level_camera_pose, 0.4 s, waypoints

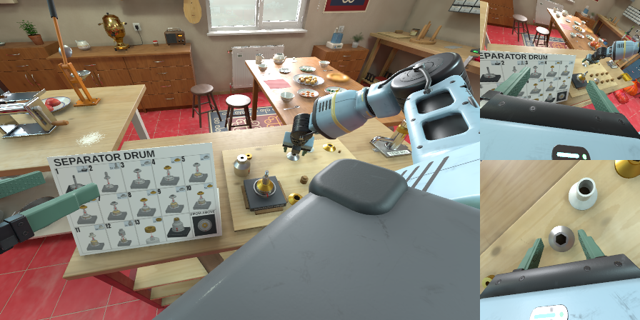R 243 536 613, 14 89 43, 95 0 -31, 68. L -260 208 162, 32 38 87, 95 -12 -29, 110. Base. Head -38 44. Camera 584, 0 69 72, 100 0 0
R561634403514589543595500469068 L435552290532538587595488471110 B500500500 E500500

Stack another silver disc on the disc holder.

R561639404514589543595500469068 L435552291532538587595488471110 B500500499 E501500
